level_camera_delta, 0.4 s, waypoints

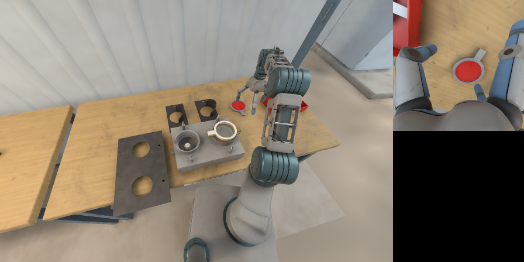R 334 607 660, 1 100 2, -100 1 10, 128, tips 0 -73 158, 124 0 138, 0 74 158, -124 0 138. Base. Head 7 55. Camera 686, 0 82 57, 100 0 0

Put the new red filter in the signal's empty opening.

R450512505497461500501t500500500i500500500m500500500r501500501 B500500500 E500500
